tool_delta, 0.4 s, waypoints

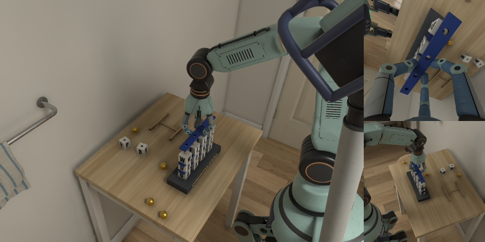R 70 692 749, 0 100 0, -84 0 54, 29, tips 0 -25 147, 19 11 146, -18 11 146. Base. Camera 880, 2 66 75, 100 -3 0

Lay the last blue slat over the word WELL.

R501501516504501500485t500506498i500496499m500496499
